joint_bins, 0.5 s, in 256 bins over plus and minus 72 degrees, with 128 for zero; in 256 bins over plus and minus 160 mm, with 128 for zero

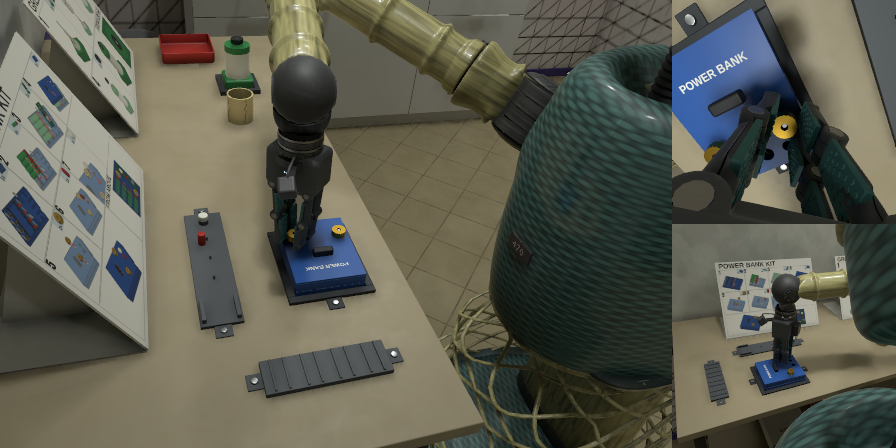R joints 115 43 80 125 -71 -86 -146, 558 -86 56, 0 0 -100, 72 -69 0, 20. Torso joints 400. Camera 743 566 609, -28 -73 -62, -95 29 9

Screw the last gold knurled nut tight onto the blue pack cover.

129 128 127 128 128 129 147 0 129
